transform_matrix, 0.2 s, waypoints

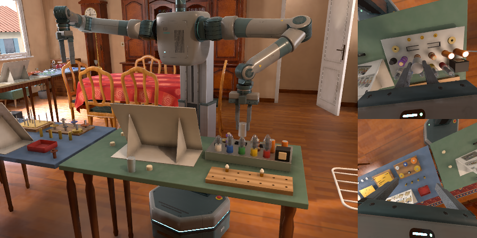R 519 -460 1237, 0 0 -100, 26 97 0, 128. L 304 516 952, 0 0 -100, -22 98 0, 36. Base. Camera 1523 1029 1394, -78 -56 -29, -58 81 -2
right matrix: -0.966 0.260 -0.004 0.519 0.260 0.966 0.000 -0.460 0.004 -0.001 -1.000 1.237; gripper: 0.128
left matrix: -0.975 -0.222 -0.003 0.304 -0.222 0.975 0.000 0.516 0.003 0.001 -1.000 0.952; gripper: 0.036
base: 0.000 0.000 0.000

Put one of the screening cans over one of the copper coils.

right matrix: -0.966 0.260 -0.004 0.519 0.260 0.966 0.002 -0.460 0.004 0.001 -1.000 1.237
left matrix: -0.975 -0.221 -0.004 0.304 -0.221 0.975 0.002 0.516 0.003 0.002 -1.000 0.925; gripper: 0.026
